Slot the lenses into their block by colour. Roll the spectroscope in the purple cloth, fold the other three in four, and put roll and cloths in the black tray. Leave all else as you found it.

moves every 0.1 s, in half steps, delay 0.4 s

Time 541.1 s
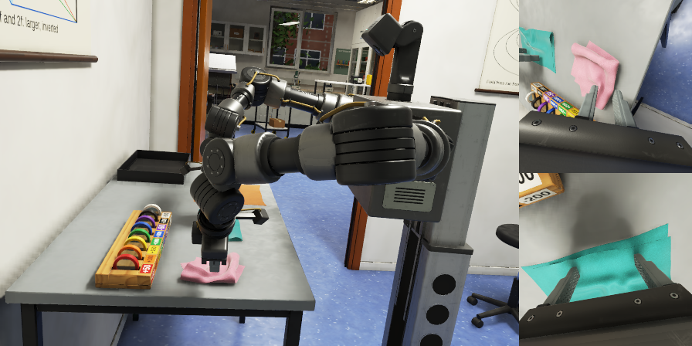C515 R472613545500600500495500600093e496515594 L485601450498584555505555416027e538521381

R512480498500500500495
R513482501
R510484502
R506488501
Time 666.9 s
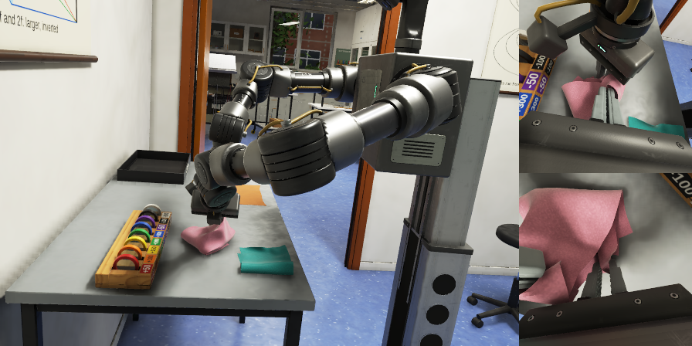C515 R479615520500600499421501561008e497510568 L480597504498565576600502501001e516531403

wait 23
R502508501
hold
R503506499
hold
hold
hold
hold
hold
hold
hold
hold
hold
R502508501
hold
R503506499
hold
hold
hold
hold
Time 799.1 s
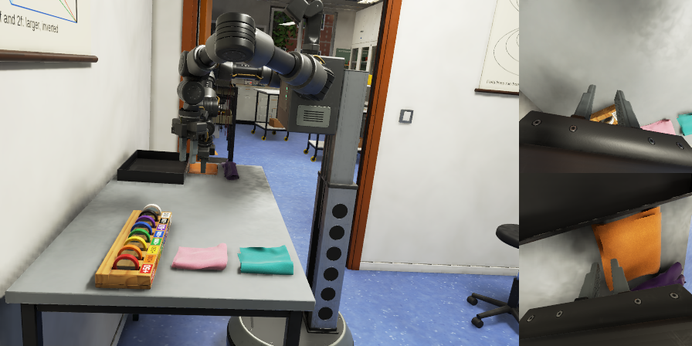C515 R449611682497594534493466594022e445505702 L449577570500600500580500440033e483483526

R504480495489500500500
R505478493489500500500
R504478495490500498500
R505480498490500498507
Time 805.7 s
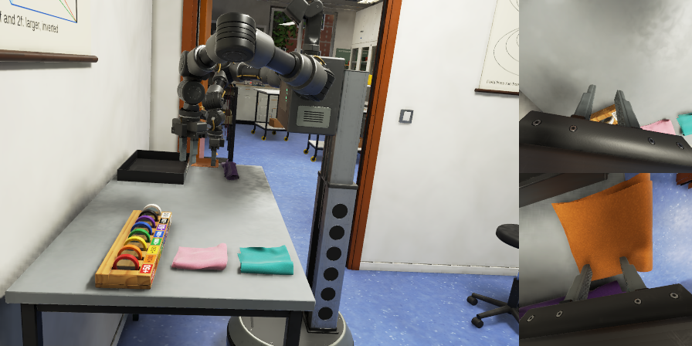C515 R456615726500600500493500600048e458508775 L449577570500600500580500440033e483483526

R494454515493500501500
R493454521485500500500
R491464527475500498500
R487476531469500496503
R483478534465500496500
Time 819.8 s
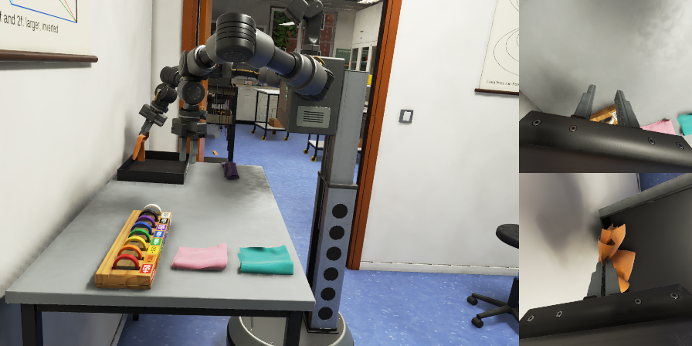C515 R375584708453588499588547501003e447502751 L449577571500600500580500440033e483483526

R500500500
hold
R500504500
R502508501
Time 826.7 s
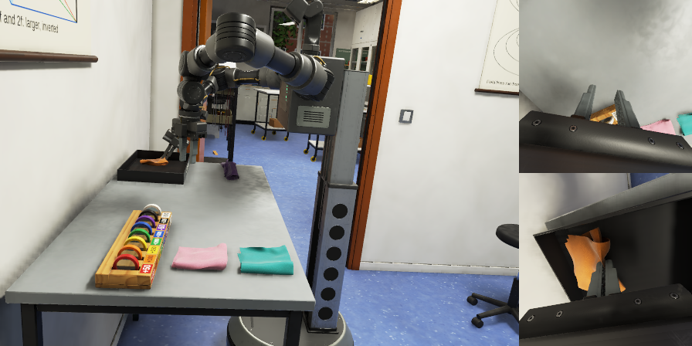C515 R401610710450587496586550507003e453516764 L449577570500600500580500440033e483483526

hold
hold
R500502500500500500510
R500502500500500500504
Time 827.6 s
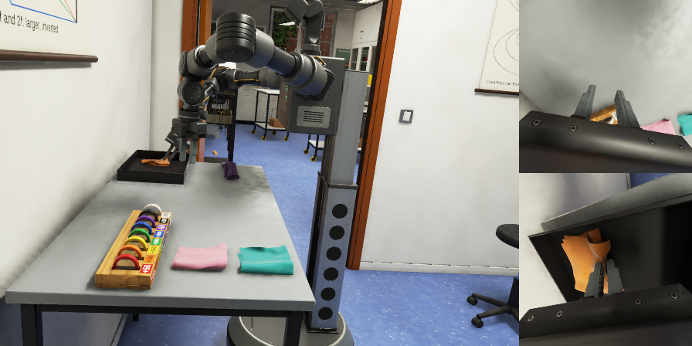C515 R403612711450587496586550508013e453518765 L449577570500600500580500440033e483483526

R504496500499502497500
R506494501500502496503
R508490501502500496500
R511488500502500496503
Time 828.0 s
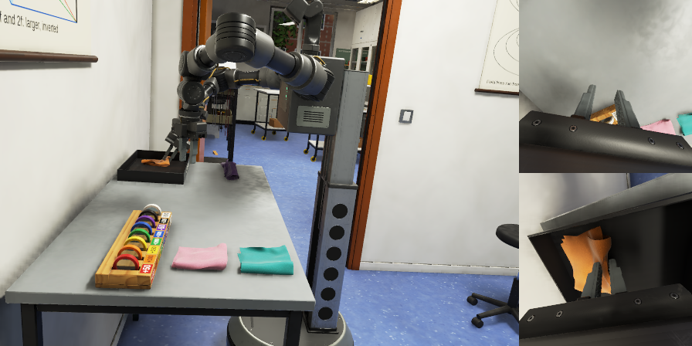C515 R403612711450586496586550508014e453518765 L449577570500600500580500440033e483483526

R514486504500500496500
R514484502500500496500
R513482501501500492500
R511480500501500487505
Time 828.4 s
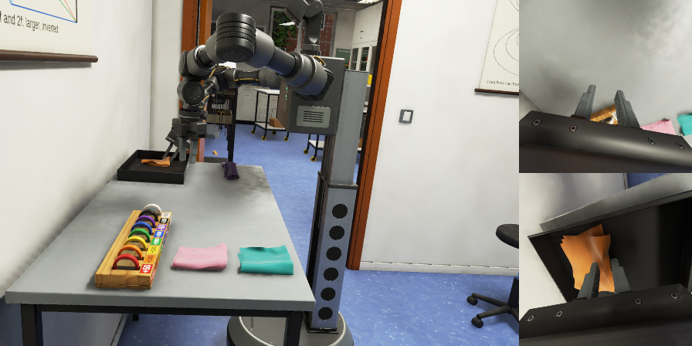C515 R404610711452588496587548507021e453516765 L449577570500600500580500440033e483483526

R511476500502500486500
R511474500502500486500
R510470502502500486500
R512468503502500486503
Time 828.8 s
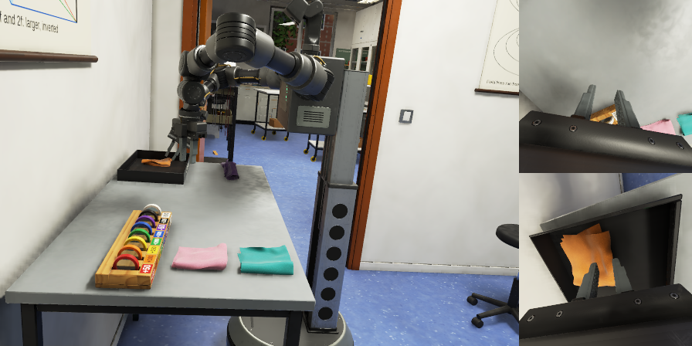C515 R407607711456589496589545507024e453513765 L449577571500600500580500440033e483483526

R511466500502500486500
R511466500502500486500e496468490
R512464498502500486500e498464490
R512464497500500485503
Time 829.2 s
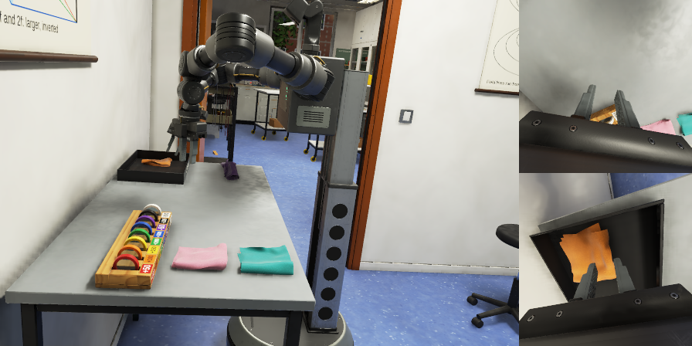C515 R409601711465594497593535508029e452508764 L449577570500600500580500440033e483483526

R512462497501500483500
R510458496503500484500
R510470498502500490500
hold
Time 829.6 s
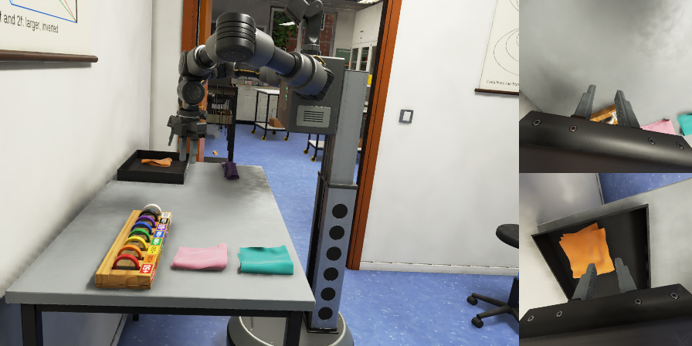C515 R412594711475597498597525508032e452501763 L449577570500600500580500440033e483483526

hold
hold
B500500502
B500500511
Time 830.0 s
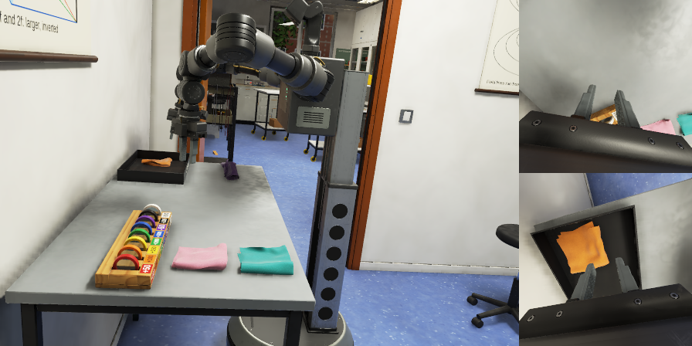C515 R414586710485599499599515508035e451496760 L449577570500600500580500440033e483483526

B500500526
R500498496 L502500496 B500500542
B500500555
R501498494 L502502494 B500500564
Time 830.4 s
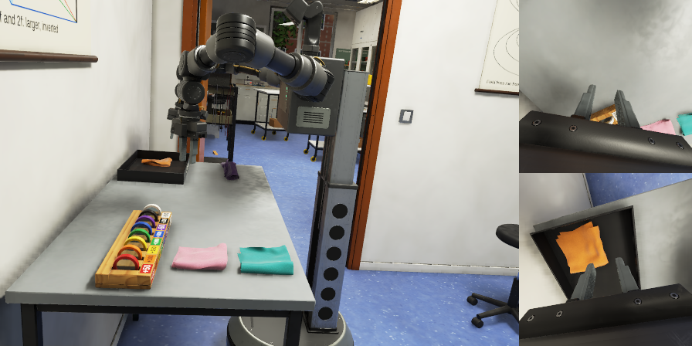C515 R414586710486599499599514508035e451496760 L449577570500600500580500440033e483483526

L503500497 B500500568
B500500569
B500500564
B500500556
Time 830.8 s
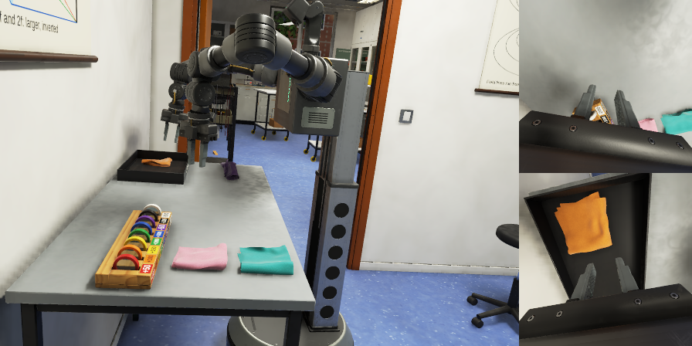C515 R409586693486599497597514520035e440496747 L460577558500600500586500450033e499483518

B500500545
B500500530
R498500504 L497500503 B500500513
R498500506
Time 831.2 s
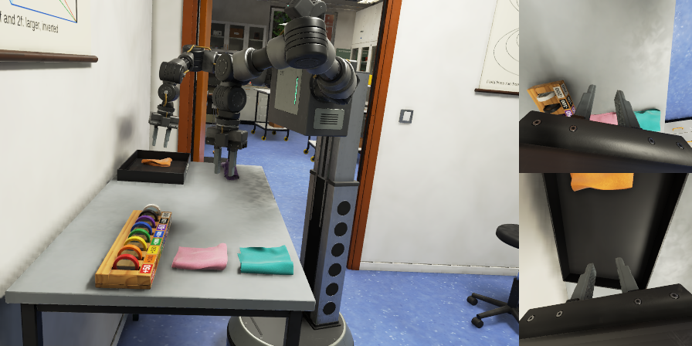C515 R405586661487599494591514539035e425496721 L483577540500600500595500468033e530483508

L496498505
hold
hold
R503500499
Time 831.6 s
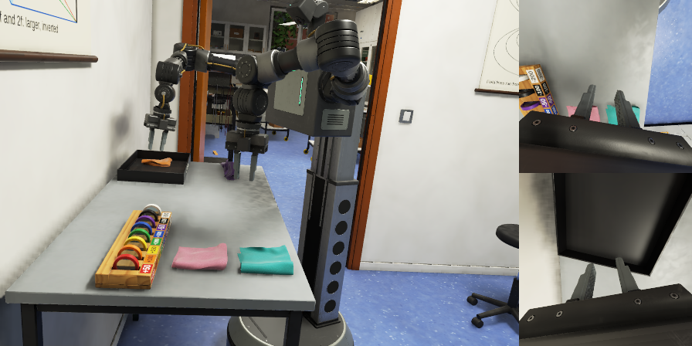C515 R406586646487599493587514548035e420496707 L496577533500600500598500478033e544483506

hold
hold
R499500502
hold
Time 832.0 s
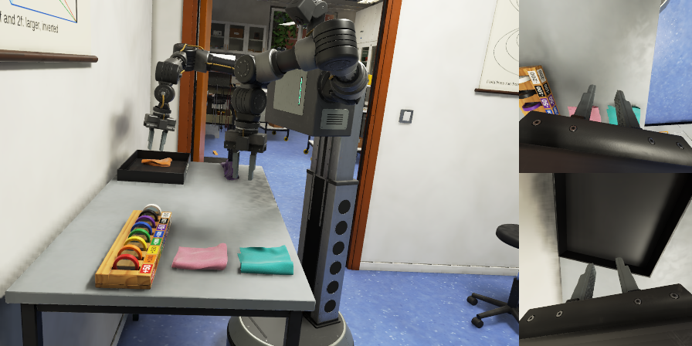C515 R406586647487599493587514548035e420496708 L495577534500600500597500478033e544483506

L501500498
L506504481500494500500
L510510461500488500505
L514514441500482500500e530512485
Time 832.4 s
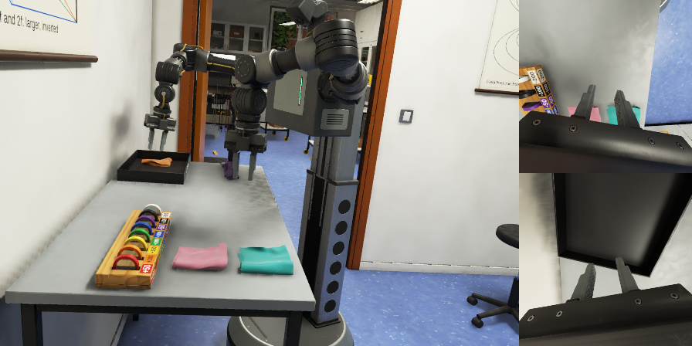C515 R406586647487599493587514548035e420496708 L495577534500600500597500478033e544483506

L516518426500478500507e535510484
L517520418500478500500
L519522419500478500503
L519524424500480500500
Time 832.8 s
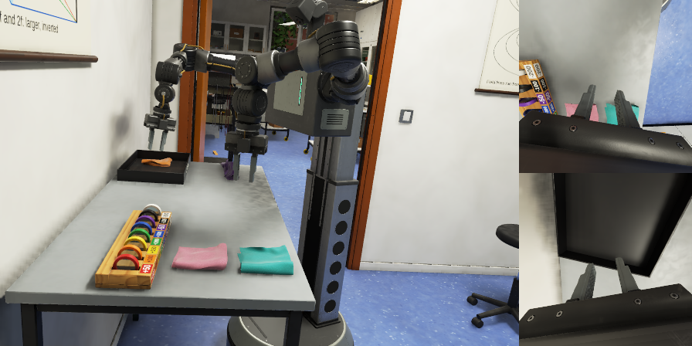C515 R406586647487599493587514548035e420496708 L496578529500600500598500482033e546485505

L522530427498486499500
L525536430498492499500
L527542431499496502504
L528544434499496502500e523538492
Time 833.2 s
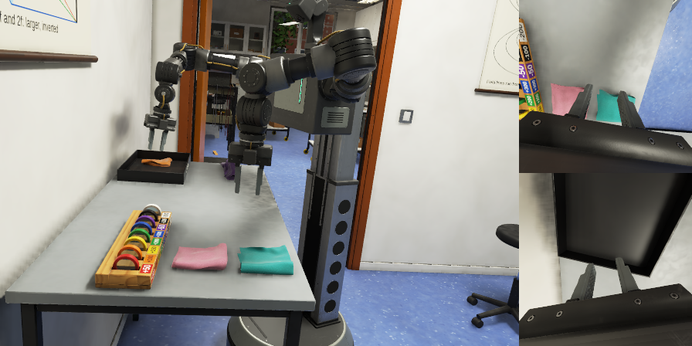C515 R406586647487599493587514548035e419495708 L499582513500600501600500498043e554488502

L528544434
L524540443498498499500
L520532454498498499500e510528496
L512518472
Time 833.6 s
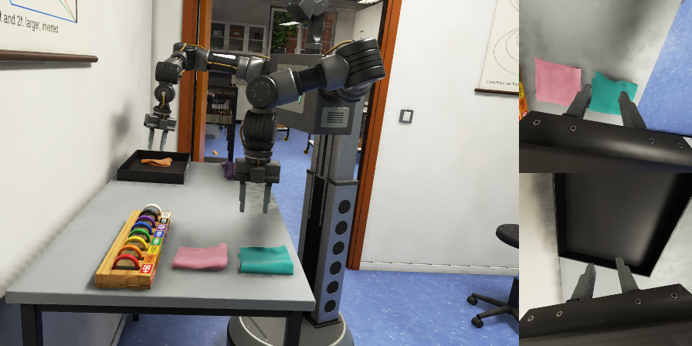C515 R406586647487599493587514548035e419495708 L504590497500600501600500505047e559494500

L505506489
hold
hold
hold
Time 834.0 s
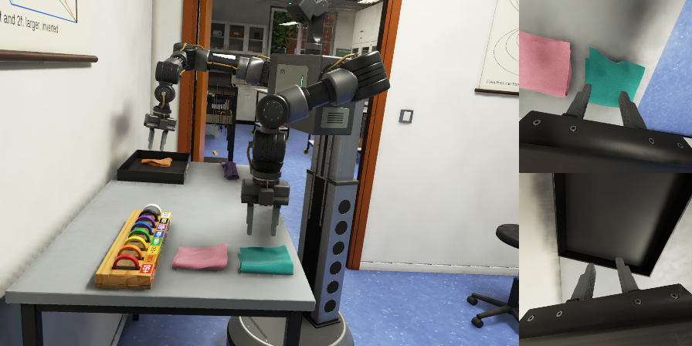C515 R406586647487599493587514548035e420496708 L509598485500600500600500508047e562501499

L502510501
L504522502
L504530500
L504534500
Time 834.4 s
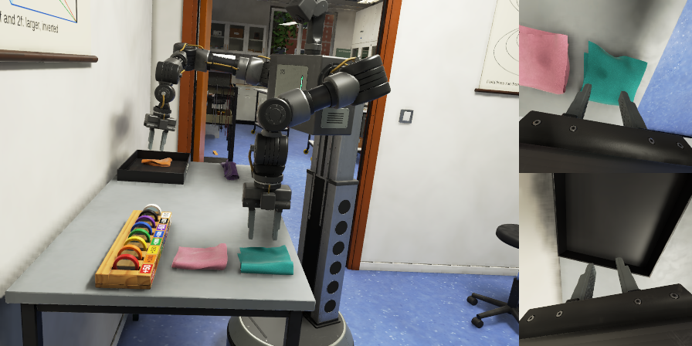C515 R406586647487599493587514548035e420496708 L510599483500600500600500508047e562502499

L502534501
L502534501
L502530501
L500526500
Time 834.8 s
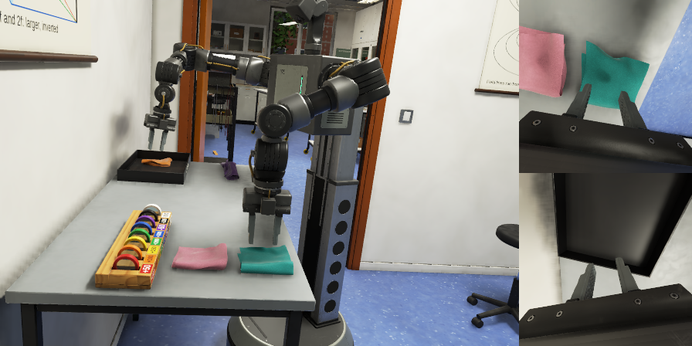C515 R406586647487599493587514548035e420496708 L511603483500600500600500508047e561504499

L500514500
L500504500
hold
hold
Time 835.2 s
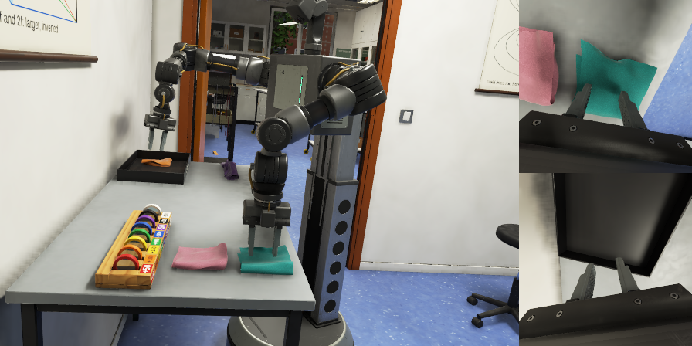C515 R406586647487599493587514548035e420496708 L511611483500600500600500508047e560508499

L500504500
L500510500
L500512500
L499508502
L499504502
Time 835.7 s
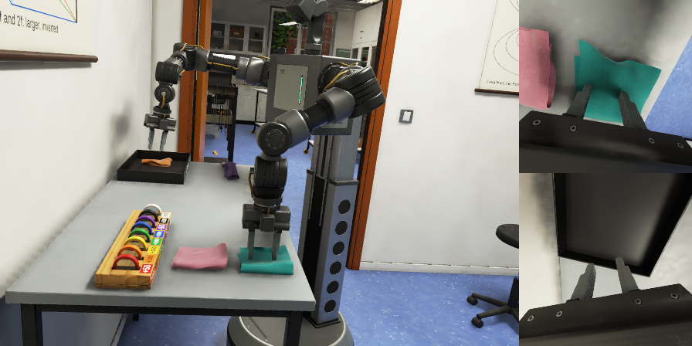C515 R406586647487599493587514548035e420496708 L511613483500600500600500508047e559509499

hold
L504504502
L508504501
L517502501
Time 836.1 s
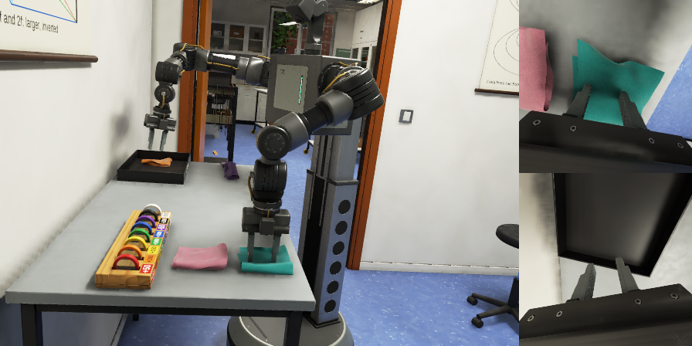C515 R406586647487599493587514548035e420496708 L511615483500600500600500508047e559510499

L523502501
L530504502
L530504502500500500500
L530502502
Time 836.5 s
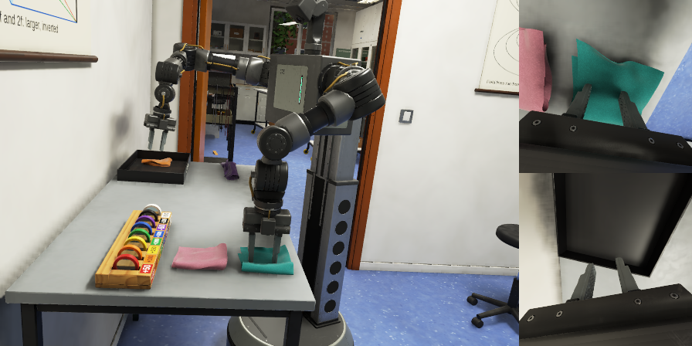C515 R406586647487599493587514548035e420496708 L512615484500600500600500508047e560510499

L530504502
L530504502
L530502502
L528504501
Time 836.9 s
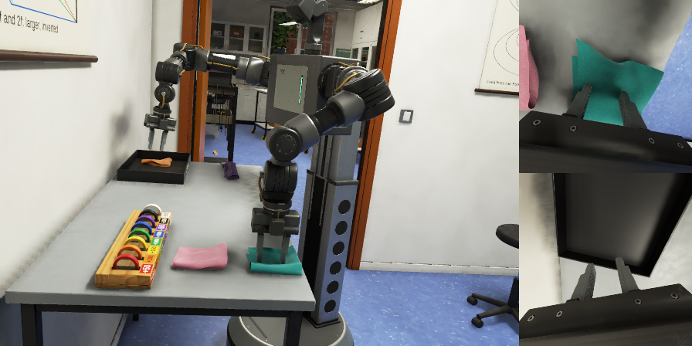C515 R406586647487599493587514548035e420496708 L517615484499600500600501508047e565510499

L521504502
L514504502
hold
hold
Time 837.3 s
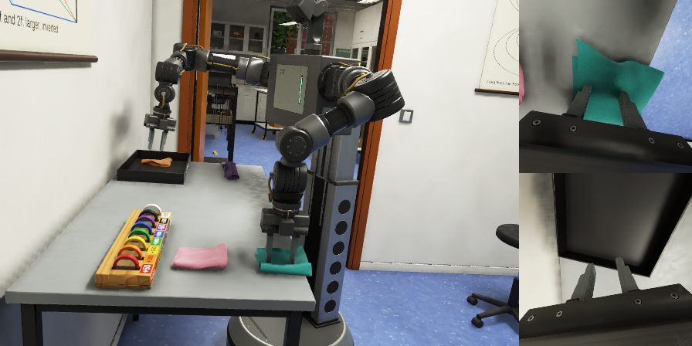C515 R406586647487599493587514548035e420496708 L523615484499600500600501508047e571510498

hold
L504482500
L511464500
L514454502501498507500
L521454502500498515500
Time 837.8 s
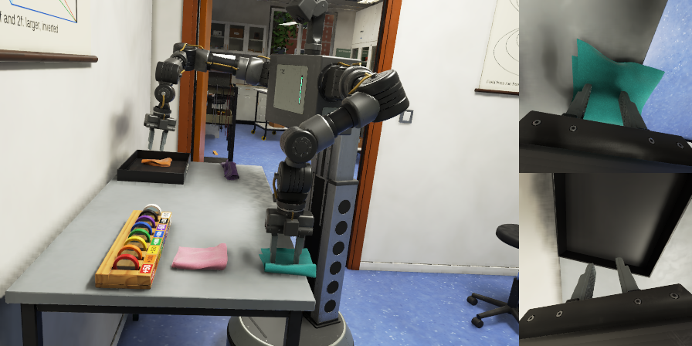C515 R406586647487599493587514548035e420496708 L525615485499600500600501508047e574510498

L530462502499500523500
L534474501497500532500
L533480503499500534500
L533480503498500536503
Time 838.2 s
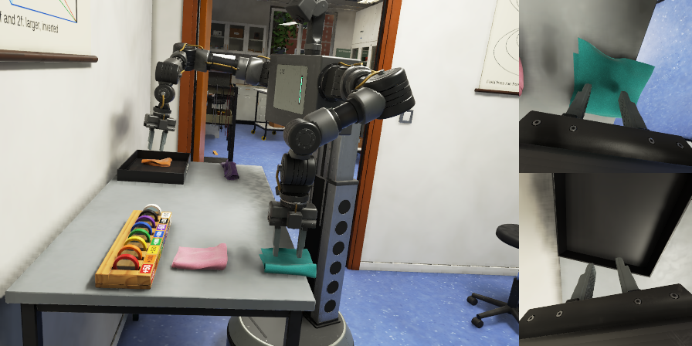C515 R406586647488599493587514548035e420496708 L527609485498600500600502508047e579507498

L530482502498500536500
L532488503496500535500
L529496504496500535500
L529506504498500536500e578520553
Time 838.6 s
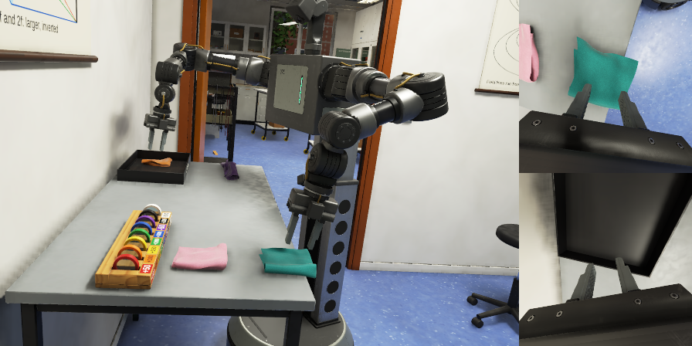C515 R406586647487599493587514548035e420496708 L534602485477597499597523508047e602508503

L528510501498500536500
L528512501498500536500
L530512502498500536500
L529510504496500535500
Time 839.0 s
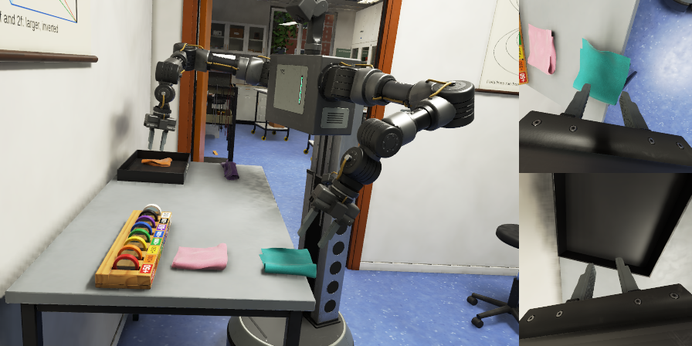C515 R406586647487599493587514548035e420496708 L540600486452588496587548507050e624512513

L523510501496500535500e531536535
L520514500497500533500e533576551
L515514495495498526500e533626577
L501516503499500523500e511646581
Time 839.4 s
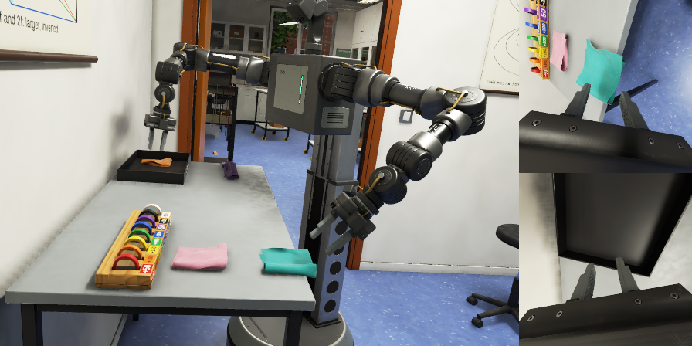C515 R406586647487599493587514548035e419496708 L546602486431572495572570506050e636516522

L492518508501502524500e492612555
L490520502498500525500e480586537
L494524499496500529500e469588537
L494526499497500533500e454592532
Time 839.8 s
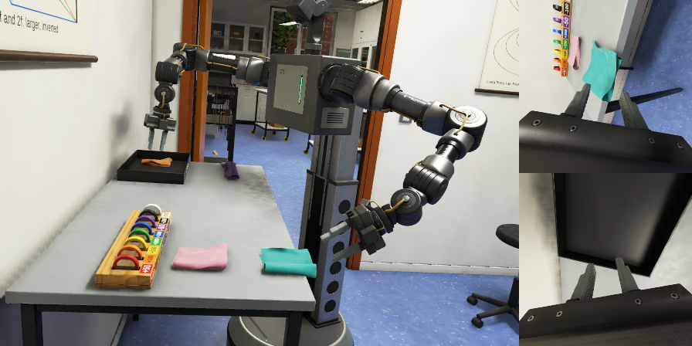C515 R406586647487599493587514548035e419496708 L551605485416554493553584504050e643532534

L492526499498500536500e442584519
L489524500497500532500e439568507
L487518499498500525500e443550495
L489510500499500517500e460528492
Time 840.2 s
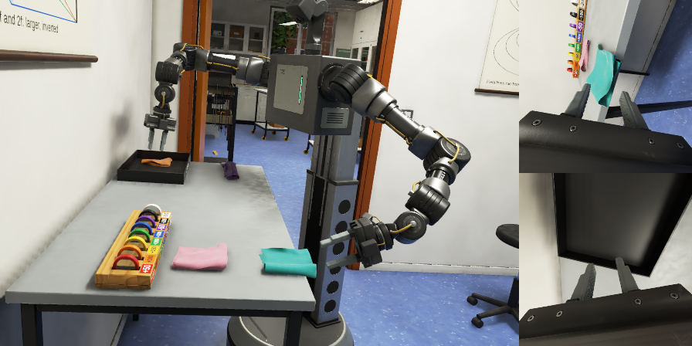C515 R406586647487599493587514548035e420496708 L549609486407535493535593503050e639555545

Le483512495
hold
hold
hold
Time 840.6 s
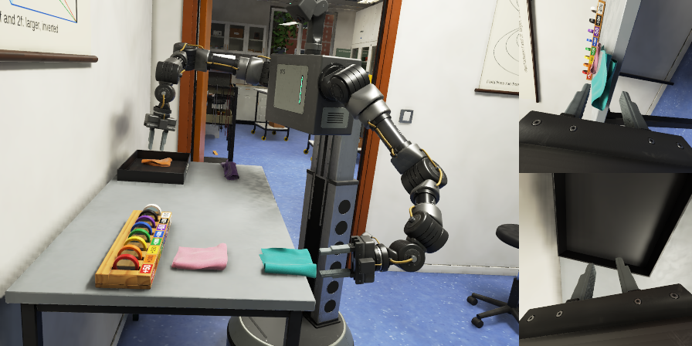C515 R406586647487599493587514548035e420495708 L547614486401512492512599501050e627570547

L496500498
L492500499
L489500500
L489500500
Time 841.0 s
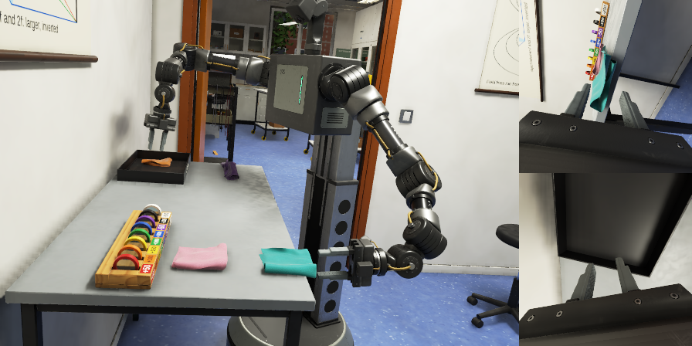C515 R406586647487599493587514548035e420496708 L546615486401509493509600501050e624572546

L489498500
L489498500
L487498499
L487500499
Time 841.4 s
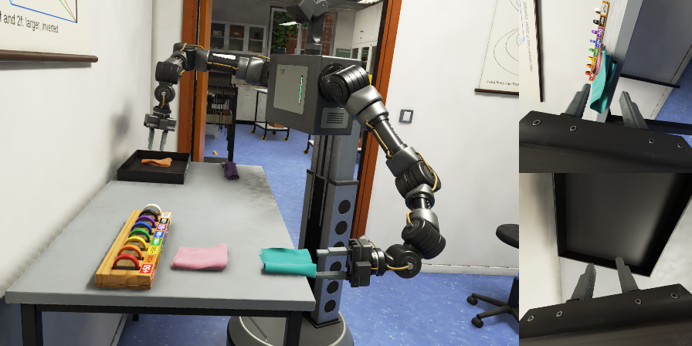C515 R406586647487599493587514548035e420496708 L545615486401509493509600501050e624572546

L489500500497500501500
L489500500
L489498500
L489498500
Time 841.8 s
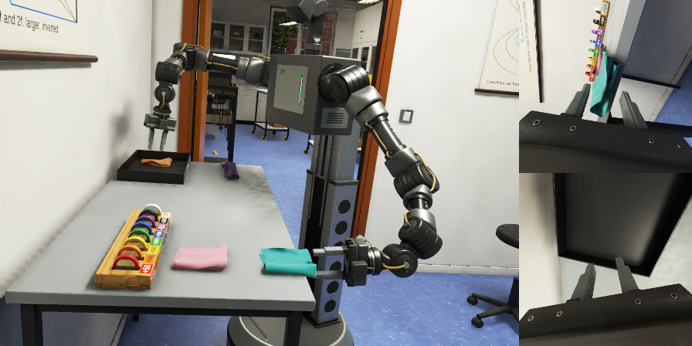C515 R406586647487599493587514548035e420496708 L542615486401509493509600502050e623573546

L489498500
L487500499500500500497
L490500498
L492500499
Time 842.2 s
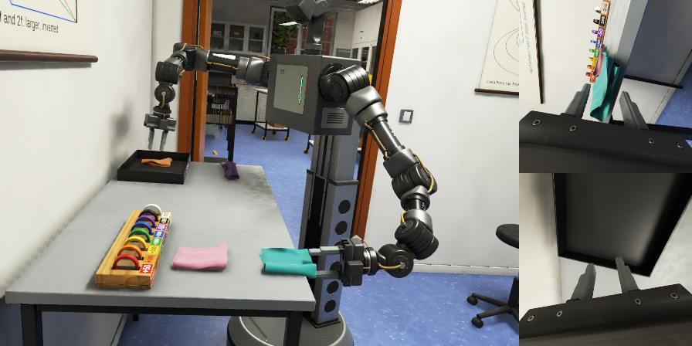C515 R406586647487599493587514548035e420496708 L540615486401509493509600500050e621574546

L494498499500500500497
L496498500
hold
hold
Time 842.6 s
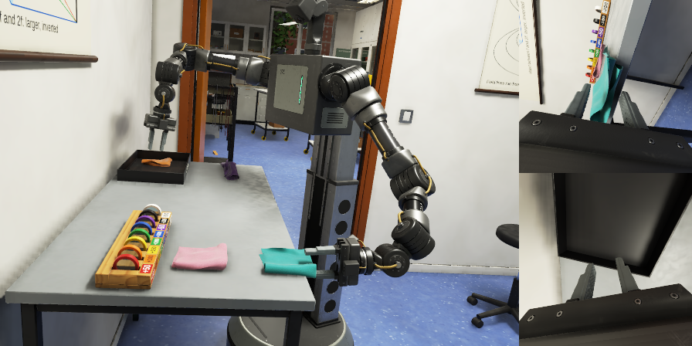C515 R406586647487599493587514548035e420496708 L538615486401509492509600500047e620575546

L500500500500500500492
hold
hold
hold
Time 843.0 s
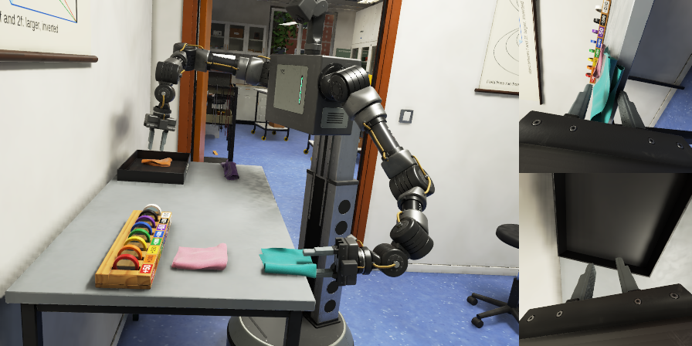C515 R406586647487599493587514548035e420496708 L537614485401509492509600500044e620575546

L500498500500500500493
hold
hold
hold
hold
